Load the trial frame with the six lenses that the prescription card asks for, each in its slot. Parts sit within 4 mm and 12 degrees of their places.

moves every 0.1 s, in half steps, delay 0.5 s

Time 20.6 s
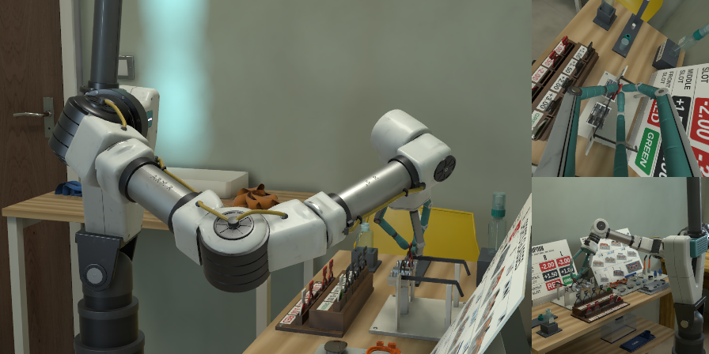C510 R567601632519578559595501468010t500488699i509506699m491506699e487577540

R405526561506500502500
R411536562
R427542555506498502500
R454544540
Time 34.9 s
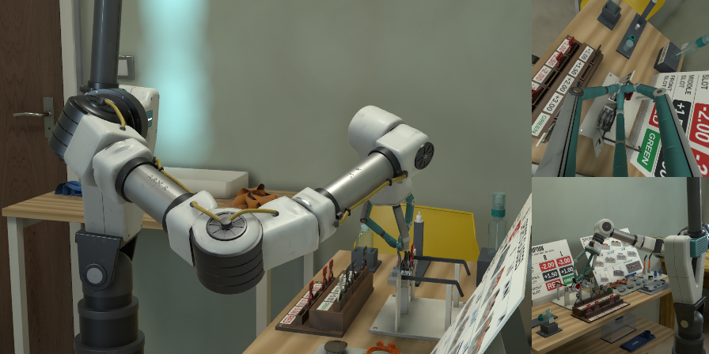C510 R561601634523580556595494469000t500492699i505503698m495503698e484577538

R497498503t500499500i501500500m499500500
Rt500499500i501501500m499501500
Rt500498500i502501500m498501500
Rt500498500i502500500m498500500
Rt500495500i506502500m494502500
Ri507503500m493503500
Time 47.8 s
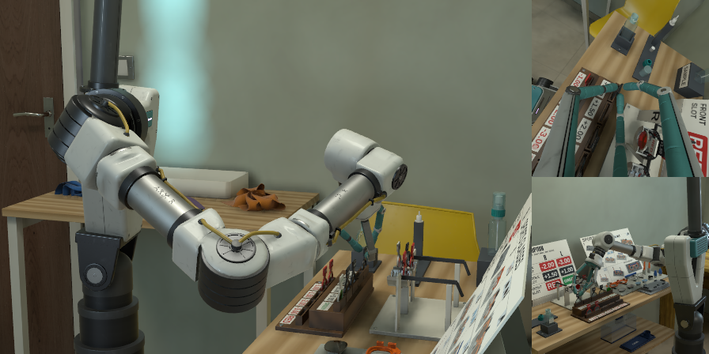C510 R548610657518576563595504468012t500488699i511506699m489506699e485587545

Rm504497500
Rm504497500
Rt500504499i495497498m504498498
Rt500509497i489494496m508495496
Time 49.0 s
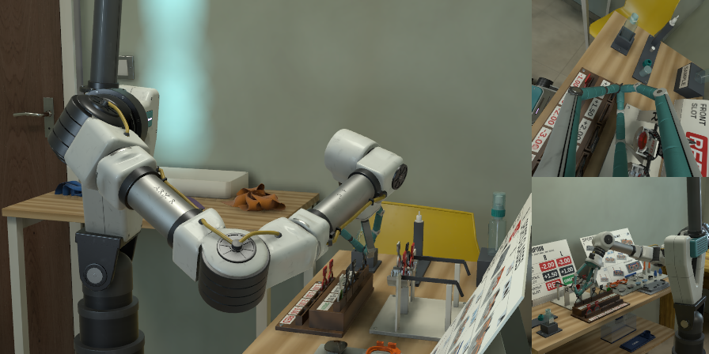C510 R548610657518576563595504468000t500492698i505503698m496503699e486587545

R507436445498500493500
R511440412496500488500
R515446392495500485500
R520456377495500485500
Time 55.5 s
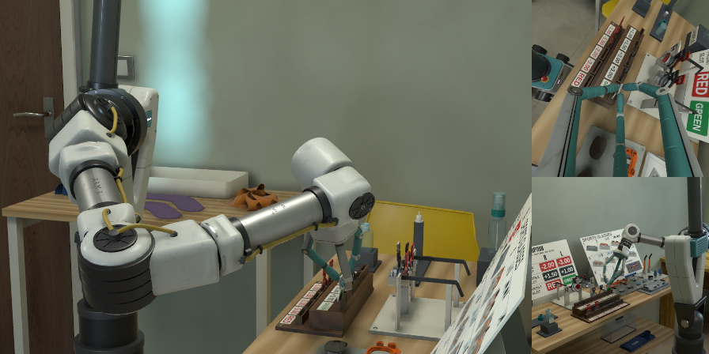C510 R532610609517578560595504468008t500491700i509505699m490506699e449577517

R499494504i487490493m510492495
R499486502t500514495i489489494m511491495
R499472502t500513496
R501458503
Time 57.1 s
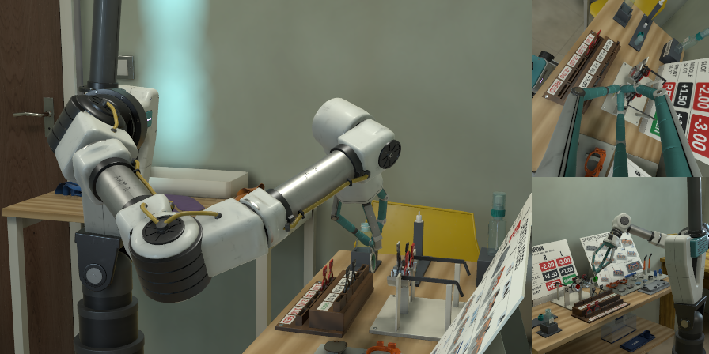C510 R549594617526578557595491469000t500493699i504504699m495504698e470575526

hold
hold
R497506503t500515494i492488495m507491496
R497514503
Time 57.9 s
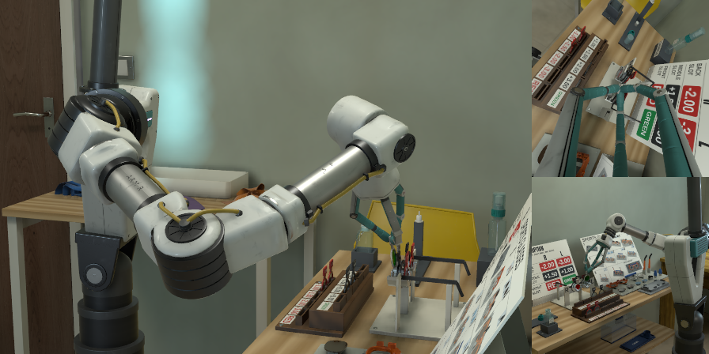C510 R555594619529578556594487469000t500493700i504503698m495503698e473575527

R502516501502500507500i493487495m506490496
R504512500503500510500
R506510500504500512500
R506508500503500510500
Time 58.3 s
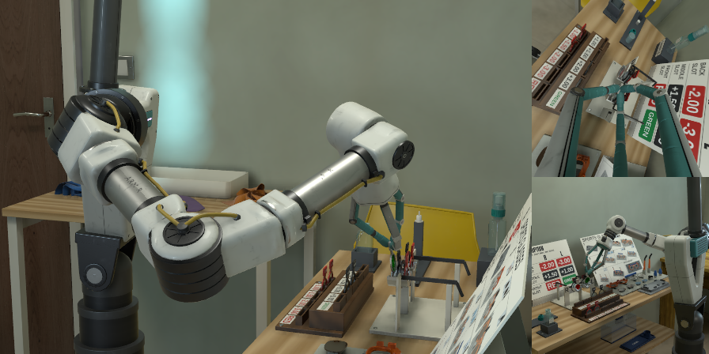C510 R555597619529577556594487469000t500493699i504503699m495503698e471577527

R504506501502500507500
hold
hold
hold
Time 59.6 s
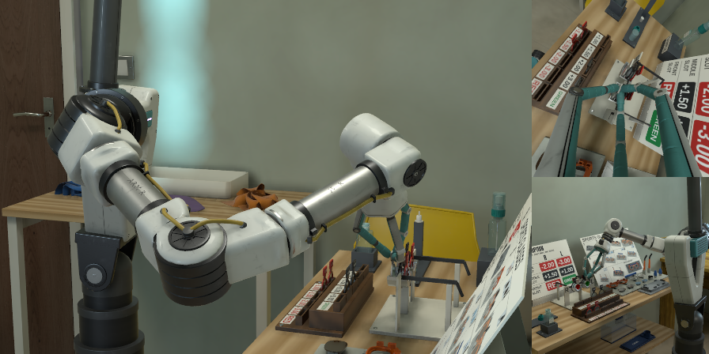C510 R556602619523578558595495469003t500491700i506504699m494504698e473578529

R486452486i508505501m492505501
R477440499m500501500
R467434519i498499500
R452430550m502499500
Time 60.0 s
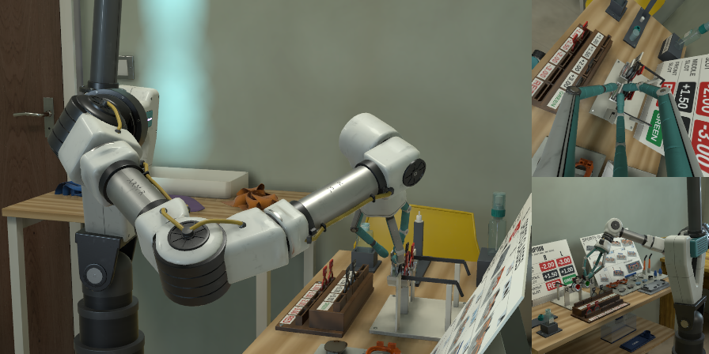C510 R556601618523578558595495469017t500484700i512507699m487507699e473578529

R440430575
R431436593
R425444597
R424454588
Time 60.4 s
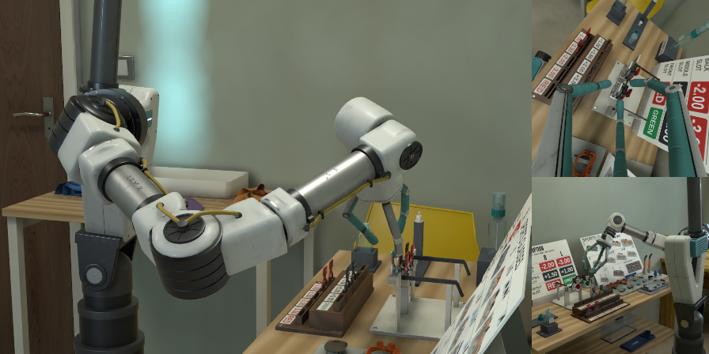C510 R553594617523578558595495469042t500474700i524514700m476514700e472575527

R426464574
R439476551
R455484532
R474492516
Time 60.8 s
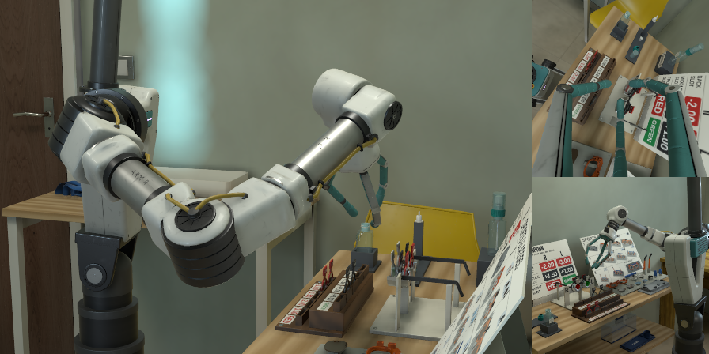C510 R544583628524578558595495469040t500473700i523513699m477513700e476571528

R486496508
hold
hold
hold
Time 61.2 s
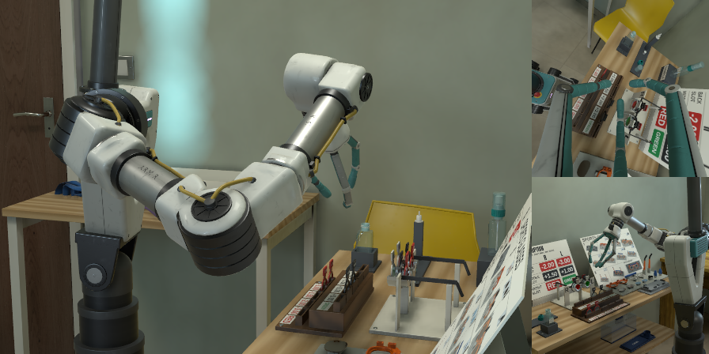C510 R533577639524578557595494468040t500473700i523513699m477513700e482568532

hold
hold
hold
hold
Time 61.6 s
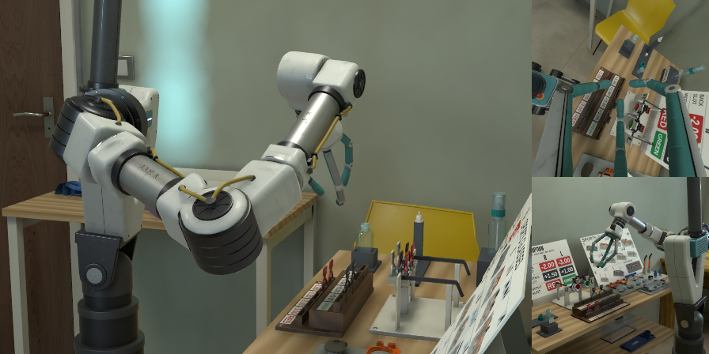C510 R531577641523578558595495469040t500473700i523513699m477513700e482568532

hold
hold
hold
hold
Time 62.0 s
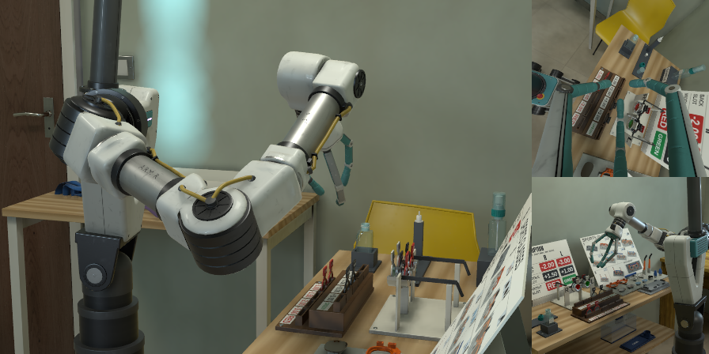C510 R531577641523578558595495469040t500473700i523513699m477513700e482568532

hold
hold
hold
hold
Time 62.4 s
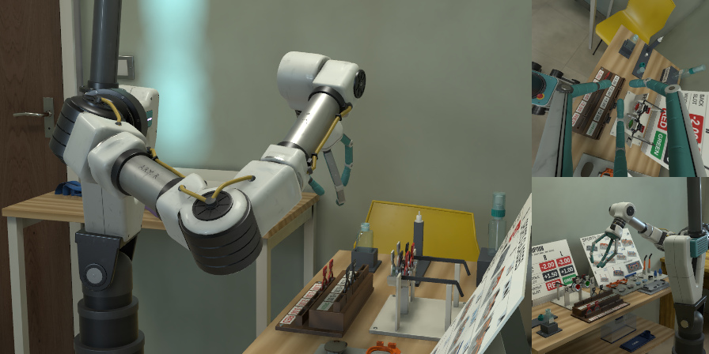C510 R531577641523578558595495469040t500473700i523513699m477513700e482568532

done
